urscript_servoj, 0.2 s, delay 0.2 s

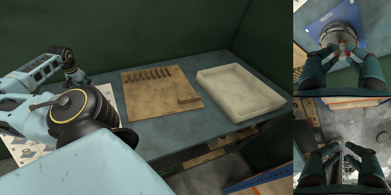R joints 94 64 -83 113 -84 99 -23, 433 -259 274, 0 0 -100, -30 -96 0, 15, tips 19 -16 131, 19 15 131, -19 16 131, -19 -16 131. L joints 104 143 -105 94 -104 74 92, 79 700 121, 10 16 -98, -76 65 3, 20, tips 18 19 131, 19 -18 131, -19 -18 131, -19 19 131. Torso joints 741. Base. Head 58 49. Camera 92 68 638, 34 56 -75, 85 -52 0
servoj([1.6415, 1.1105, -1.4461, 1.9666, -1.4728, 1.7308, -0.4041]) # right
rq_move(221) # right
set_thumb([0.019, -0.016, 0.131]) # right
set_index([0.019, 0.015, 0.131]) # right
set_middle([-0.019, 0.016, 0.131]) # right
set_ring([-0.019, -0.016, 0.131]) # right
servoj([1.8082, 2.5010, -1.8295, 1.6351, -1.8065, 1.2831, 1.6034]) # left
rq_move(208) # left
set_thumb([0.018, 0.019, 0.131]) # left
set_index([0.019, -0.018, 0.131]) # left
set_middle([-0.019, -0.018, 0.131]) # left
set_ring([-0.019, 0.019, 0.131]) # left
set_torso([0.741])
set_base([0.000, 0.000, 0.0000])
set_head([1.0204, 0.8497])

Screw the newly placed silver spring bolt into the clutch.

set_thumb([0.019, -0.016, 0.130]) # right
set_ring([-0.019, -0.015, 0.130]) # right
servoj([1.8526, 2.4481, -1.8470, 1.6288, -1.9818, 1.4333, 2.7143]) # left
rq_move(229) # left
set_thumb([0.018, 0.013, 0.131]) # left
set_index([0.019, -0.013, 0.131]) # left
set_middle([-0.019, -0.012, 0.131]) # left
set_ring([-0.019, 0.012, 0.131]) # left
set_base([0.000, 0.000, -0.0001])
set_head([1.0186, 0.8496])
